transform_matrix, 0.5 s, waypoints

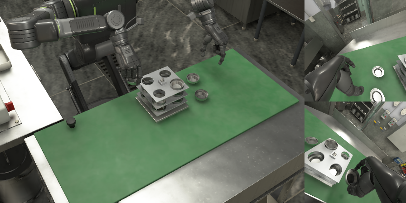R 441 -88 172, 0 0 -100, 100 0 0, 35, tips 15 12 124, 16 79 125, 6 45 64, -10 42 57, -22 41 52. L 499 247 162, 7 -19 -98, -94 -33 0, 44, tips 15 -6 124, 15 -87 125, 6 -43 74, -10 -40 66, -21 -39 60. Base. Camera 1326 -574 1079, -58 38 -72, 54 84 1
right matrix: 0.003 1.000 -0.002 0.441 1.000 -0.003 -0.004 -0.088 -0.004 -0.002 -1.000 0.172; gripper: 0.035; thumb: 0.015 0.012 0.124; index: 0.016 0.079 0.125; middle: 0.006 0.045 0.064; ring: -0.010 0.042 0.057; little: -0.022 0.041 0.052
left matrix: 0.324 -0.943 0.072 0.499 -0.923 -0.332 -0.195 0.247 0.208 -0.003 -0.978 0.162; gripper: 0.044; thumb: 0.015 -0.006 0.124; index: 0.015 -0.087 0.125; middle: 0.006 -0.043 0.074; ring: -0.010 -0.040 0.066; little: -0.021 -0.039 0.060
base: 0.000 0.000 0.000

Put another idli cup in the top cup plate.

right matrix: 0.002 1.000 0.000 0.447 1.000 -0.002 -0.001 -0.026 -0.001 0.000 -1.000 0.170; gripper: 0.020; thumb: 0.016 0.019 0.124; index: 0.016 0.072 0.125; little: -0.021 0.040 0.052
left matrix: 0.324 -0.943 0.073 0.499 -0.923 -0.332 -0.195 0.248 0.208 -0.004 -0.978 0.163; ring: -0.010 -0.041 0.066
